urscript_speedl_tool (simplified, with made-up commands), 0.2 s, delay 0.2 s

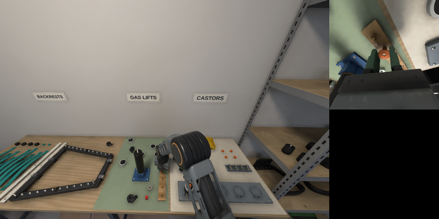R -12 717 450, -1 100 0, 91 1 -40, 27. Base. Camera 766, 0 49 87, 100 0 0

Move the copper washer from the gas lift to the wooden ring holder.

speedl(in_tool([0.000, 0.000, 0.021, 0.00, 0.00, 0.00]), a=5)
rq_move(255)
set_base([0.000, 0.000, 0.00])
